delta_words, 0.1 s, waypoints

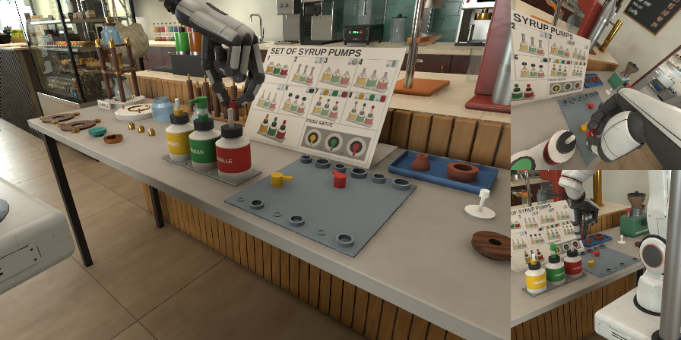R -51 145 691, 1 100 0, 99 -1 -16, 13, tips 21 48 176, 34 83 178, 9 83 178, -14 60 80, -31 59 73. Base. Camera 338, -2 41 91, 100 4 0

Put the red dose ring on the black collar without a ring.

R left 14 down 3 away 38 tipleft 1 close 13t501511497i499494498m500495498r499501500l501499500 B500500500
